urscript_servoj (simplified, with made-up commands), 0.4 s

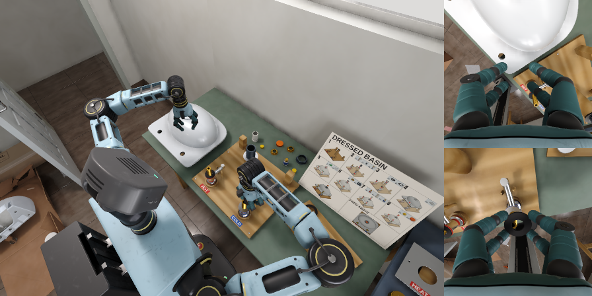R joints 100 33 -98 118 -84 85 6, 376 -65 186, 0 -1 -100, -22 -98 1, 30, tips 19 -23 131, 19 23 131, -19 23 131, -19 -23 131. L joints 132 79 -122 112 -80 96 -5, 411 372 248, 0 0 -100, 81 -59 0, 33, tips 19 25 131, 19 -25 131, -19 -25 131, -19 25 131. Torso joints 669. Base. Camera 111 -288 1013, 35 47 -81, 74 -67 -7
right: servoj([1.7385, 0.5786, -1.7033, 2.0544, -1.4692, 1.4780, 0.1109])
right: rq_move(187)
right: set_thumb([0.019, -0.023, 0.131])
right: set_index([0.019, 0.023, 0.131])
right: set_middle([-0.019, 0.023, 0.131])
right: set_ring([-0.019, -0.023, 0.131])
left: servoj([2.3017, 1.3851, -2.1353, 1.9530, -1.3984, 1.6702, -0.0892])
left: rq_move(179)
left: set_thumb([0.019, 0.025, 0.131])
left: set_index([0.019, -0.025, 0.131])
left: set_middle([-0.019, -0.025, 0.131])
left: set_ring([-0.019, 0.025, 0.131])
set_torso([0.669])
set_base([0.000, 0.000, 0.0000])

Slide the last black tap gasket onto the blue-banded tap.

right: servoj([1.7091, 0.5256, -1.7172, 2.0474, -1.4985, 1.4481, 0.1581])
right: rq_move(221)
right: set_thumb([0.019, -0.021, 0.130])
right: set_index([0.019, 0.019, 0.130])
right: set_middle([-0.019, 0.018, 0.130])
right: set_ring([-0.019, -0.020, 0.130])
left: servoj([2.3018, 1.3862, -2.1352, 1.9534, -1.3980, 1.6698, -0.0896])
left: rq_move(177)
